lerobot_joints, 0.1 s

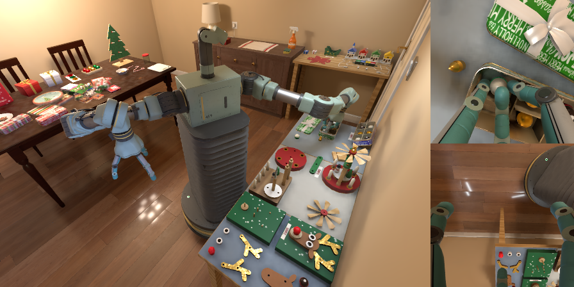R joints 137 83 -107 124 -125 144 77, 304 -417 285, 0 0 -100, 0 100 0, 142, tips 0 -82 147, 71 41 147, -71 41 147. L joints 82 29 102 78 52 103 34, 248 658 34, -16 -13 -98, -98 13 14, 20, tips 0 17 148, 18 -20 157, 10 5 127. Torso joints 298. Base. Camera 936 -360 849, -71 29 -64, 42 90 -6
{"right_j1.pos": 136.9, "right_j2.pos": 82.7, "right_j3.pos": -106.9, "right_j4.pos": 123.6, "right_j5.pos": -125.3, "right_j6.pos": 144.4, "right_j7.pos": 76.8, "right_grip.pos": 100, "right_thumb_x.pos": 0.0, "right_thumb_y.pos": -81.8, "right_thumb_z.pos": 146.7, "right_index_x.pos": 70.7, "right_index_y.pos": 40.8, "right_index_z.pos": 146.7, "right_middle_x.pos": -70.7, "right_middle_y.pos": 40.8, "right_middle_z.pos": 146.7, "left_j1.pos": 81.6, "left_j2.pos": 29.0, "left_j3.pos": 101.7, "left_j4.pos": 78.1, "left_j5.pos": 52.1, "left_j6.pos": 103.5, "left_j7.pos": 33.5, "left_grip.pos": 14, "left_thumb_x.pos": 0.0, "left_thumb_y.pos": 16.5, "left_thumb_z.pos": 147.9, "left_index_x.pos": 17.9, "left_index_y.pos": -19.8, "left_index_z.pos": 156.9, "left_middle_x.pos": 10.0, "left_middle_y.pos": 5.5, "left_middle_z.pos": 126.8, "t1.pos": 298.3, "forward.pos": 0.0, "left.pos": 0.0, "turn_left.pos": 0.0}

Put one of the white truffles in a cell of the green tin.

{"right_j1.pos": 136.8, "right_j2.pos": 82.7, "right_j3.pos": -106.9, "right_j4.pos": 123.6, "right_j5.pos": -125.3, "right_j6.pos": 144.3, "right_j7.pos": 76.8, "right_grip.pos": 100, "right_thumb_x.pos": 0.0, "right_thumb_y.pos": -81.8, "right_thumb_z.pos": 146.7, "right_index_x.pos": 70.7, "right_index_y.pos": 40.8, "right_index_z.pos": 146.8, "right_middle_x.pos": -70.7, "right_middle_y.pos": 40.8, "right_middle_z.pos": 146.8, "left_j1.pos": 81.2, "left_j2.pos": 29.0, "left_j3.pos": 102.0, "left_j4.pos": 77.9, "left_j5.pos": 52.6, "left_j6.pos": 103.3, "left_j7.pos": 33.7, "left_grip.pos": 13, "left_thumb_x.pos": 0.0, "left_thumb_y.pos": 14.5, "left_thumb_z.pos": 147.1, "left_index_x.pos": 16.2, "left_index_y.pos": -17.5, "left_index_z.pos": 156.7, "left_middle_x.pos": 9.9, "left_middle_y.pos": 5.4, "left_middle_z.pos": 126.7, "t1.pos": 298.3, "forward.pos": -0.1, "left.pos": 0.1, "turn_left.pos": 0.0}
